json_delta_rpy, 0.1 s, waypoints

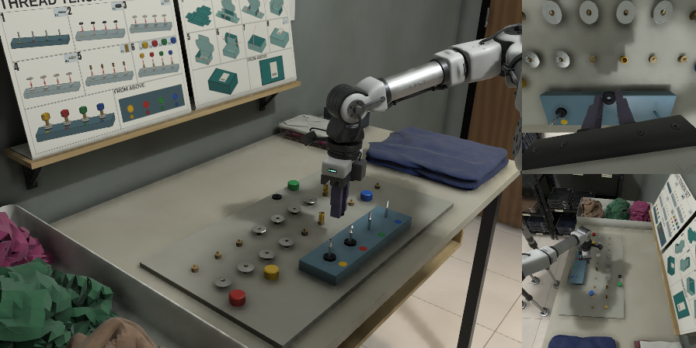R 615 31 83, 2 0 -100, 38 -93 0, 23. Base. Camera -42 793 597, 70 -59 -40, -64 -77 0

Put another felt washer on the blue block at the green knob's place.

{"arm": {"position": {"x": -18.8, "y": -16.7, "z": 13.1}, "rotation": {"roll": 0.0, "pitch": 0.6, "yaw": 3.0}, "grip": 0.18}, "base": {"forward": 0.4, "left": -0.2, "turn_left": 0.0}}
